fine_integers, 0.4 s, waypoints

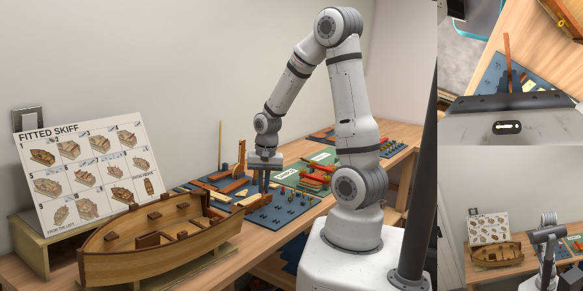R 354 -174 139, 0 -1 -100, 95 31 -1, 6. Camera 46 1097 698, 33 -89 -30, -93 -36 4
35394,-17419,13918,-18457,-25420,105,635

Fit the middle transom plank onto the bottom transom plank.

40609,-9907,17835,-12088,-29039,3,36
